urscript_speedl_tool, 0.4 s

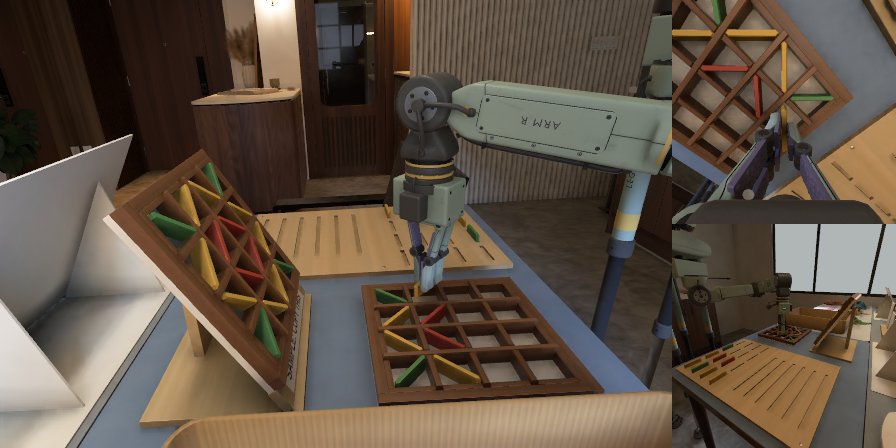R 117 300 519, 0 100 0, -72 0 69, 6. Base. Camera 354, -2 38 92, 100 5 0

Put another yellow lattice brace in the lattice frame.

speedl(in_tool([0.001, 0.000, 0.014, 0.00, 0.00, 0.00]), a=5)
rq_move(255)
set_base([0.000, 0.000, 0.000])
